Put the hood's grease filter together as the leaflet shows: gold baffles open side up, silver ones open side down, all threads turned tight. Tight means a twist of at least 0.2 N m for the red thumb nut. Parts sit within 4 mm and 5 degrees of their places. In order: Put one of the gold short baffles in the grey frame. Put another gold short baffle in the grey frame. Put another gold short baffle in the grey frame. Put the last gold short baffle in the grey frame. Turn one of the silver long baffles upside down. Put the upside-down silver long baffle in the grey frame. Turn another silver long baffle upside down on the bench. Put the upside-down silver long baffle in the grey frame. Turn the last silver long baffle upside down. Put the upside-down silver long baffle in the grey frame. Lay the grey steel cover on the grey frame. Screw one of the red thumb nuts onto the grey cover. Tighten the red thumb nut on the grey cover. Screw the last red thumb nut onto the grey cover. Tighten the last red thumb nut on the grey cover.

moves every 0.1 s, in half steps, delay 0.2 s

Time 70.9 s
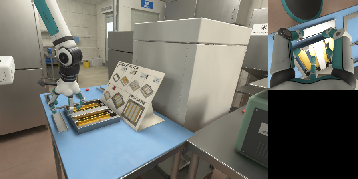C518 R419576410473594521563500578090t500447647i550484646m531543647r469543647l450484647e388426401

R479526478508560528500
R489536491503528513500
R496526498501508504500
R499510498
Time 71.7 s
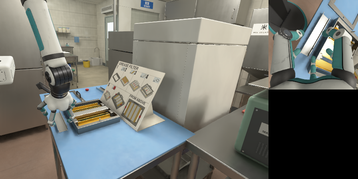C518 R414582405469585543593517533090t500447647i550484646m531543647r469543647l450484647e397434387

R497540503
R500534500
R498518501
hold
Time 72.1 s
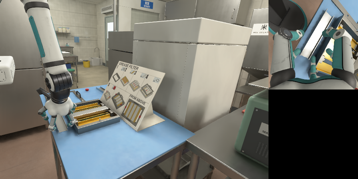C518 R414590406470585544593516533090t500447647i550484646m531543647r469543647l450484647e403440386

R497500500
hold
Rt500502500i498500500m499499500r501499500l501500500
R500500500t500505500i495501500m497496500r503496500l505501500
R502500499
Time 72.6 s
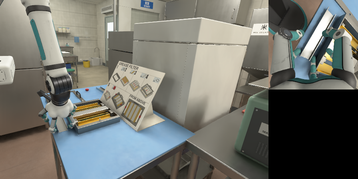C518 R414591406470585544593516533090t500447647i550484646m532543646r469543647l450484646e403440386

R502500496t500505500i496502500r503496500l505502500
Rt500505500i496502500m496497500r503496500l505502500
R500502497i496502500m496497500r503496500
R500502497t500503500m496497500
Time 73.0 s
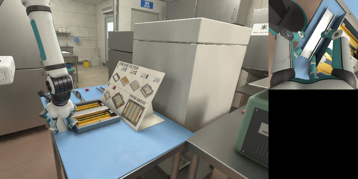C518 R414591405470585544593516533081t500453647i545485646m531540647r472539647l455485647e403440386

R500502497m495497500r499500500l499500500
Ri499500500l499500500
Rm498500500r500498500l501501500
Rm497498500
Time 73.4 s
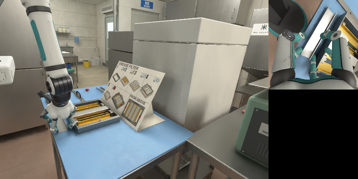C518 R415591405470585544593516533074t500457647i542487646m528537647r474537647l457485647e403441385

Rr501497500
Rr501497500
Rl502502500
R499498498m501500500r501497499
Rm501500500r501497499
hold
Rr500497499
R499498498l502503499
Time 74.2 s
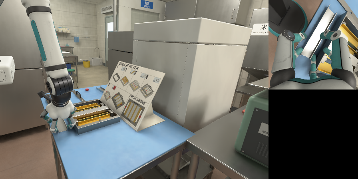C518 R415591405470585543593516533071t500457647i542487646m526535647r475536647l458485647e403441385

R505492490r500496499
R512486480r500496500
R521476466l501503500
R529468454
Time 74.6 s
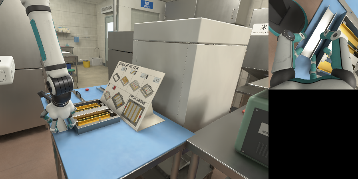C518 R416590403470585543593516533071t500457647i542487646m526535647r475536646l459486646e403441385

R539460441l501504500
R544454434r499496499
R545450433
R545448433l502504499
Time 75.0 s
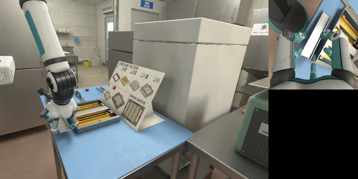C518 R423583393470585544593516533071t500457647i542487646m526535647r475536647l458486647e400439381

R544446434
R541446437
R539444441r500495499
R537442445
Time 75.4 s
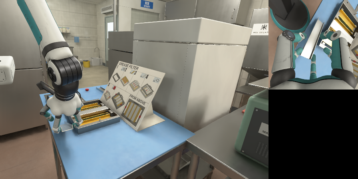C518 R433572378470585544593516533071t500457647i542487646m526535647r474536647l458486647e397437377

R533440449500502500500l503504499
R525440455500506500500
R506454464500520500500
R488470473500536500500l503505499
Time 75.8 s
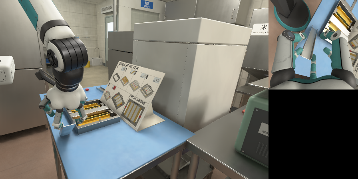C518 R441560366471585544593516532071t500457647i542487646m526535647r475536647l458486647e395437374

R477480482500546500500
R476484487500548500500r499494499
R476488494500550500500
R477488498500552500500r499494500
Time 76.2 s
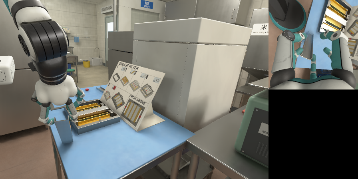C518 R440554361483585550599516506071t500457647i542487646m526535647r475536647l458486647e388433371

R481488503500552500500
R484490506500552500500
R486490509500552500500r500494499
R491490511500550500500
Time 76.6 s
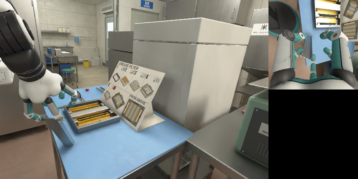C518 R436552361503585553593516468071t500457647i542486646m526535647r474536647l458486647e379427372

R495490512500552500500
R497492515500552500500l504505499
R501492517500552500500r500493498
R507492518500550500500
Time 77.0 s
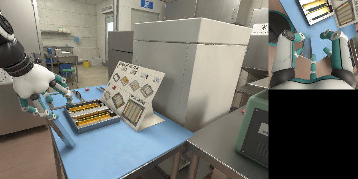C518 R435550363523585548574517435071t500457647i542486646m526535647r474536647l458486647e371421376

R512492521499550498500
R521492524499546498500l504506499
R536492533500534500500
R552492540500520500500
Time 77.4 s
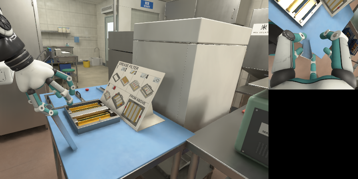C518 R438549366539585536545516412071t500457647i542486646m526535647r475535647l458486647e364417383

R564496545
R570502548502502499500
R570508548r498494499
R568514547
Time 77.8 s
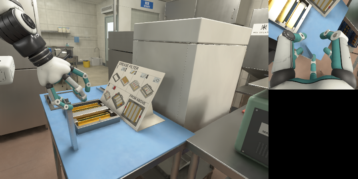C518 R450548375543585530533516407070t500457647i542486646m526535647r475535646l459486647e365416388

R564524545
R563532544
R559540542l502507499
R554548539
